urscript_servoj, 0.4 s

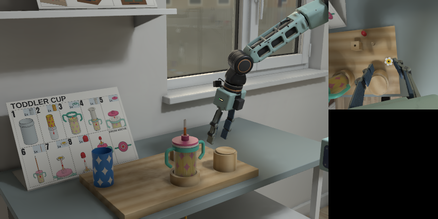R joints 40 58 64 114 -83 47 -119, 548 82 920, 28 6 -96, 17 -99 -1, 68. Torso joints 419. Camera -408 983 1362, 79 -55 -25, -58 -82 -2
servoj([0.6927, 1.0201, 1.1214, 1.9843, -1.4557, 0.8149, -2.0846])
rq_move(130)
set_torso([0.419])

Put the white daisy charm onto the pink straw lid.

servoj([0.6569, 1.0768, 1.0505, 1.9220, -1.4571, 0.8231, -2.1029])
